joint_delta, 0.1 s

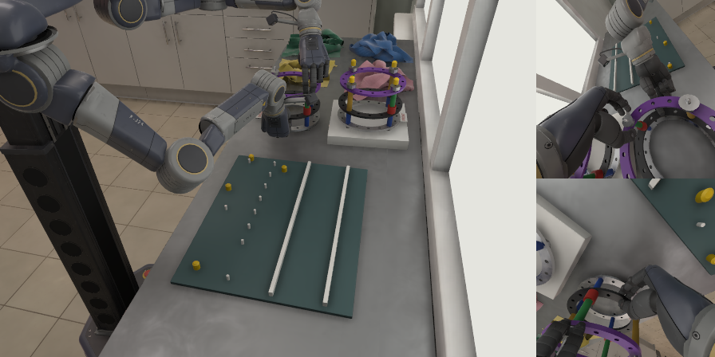R joints -4 53 -63 66 61 -63 153, 496 211 52, 12 94 -31, -4 -31 -95, 0, tips 15 39 123, 23 54 125, 6 53 126, -10 43 56, -22 42 51. L joints 48 84 -87 64 118 -76 -71, 554 233 136, 0 0 -100, -14 99 0, 34, tips 15 -22 124, 24 -72 126, 6 -71 125, -10 -40 66, -21 -40 59. Torso joints 660. Base. Camera 548 -823 641, -9 78 -62, 100 8 -4

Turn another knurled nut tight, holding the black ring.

R499501500499501498500500t501525489i499491497m498476482r500499500l500500500 L521509486534499543557501t500500500i500500500m500500500r500500500l500500500 B500500500
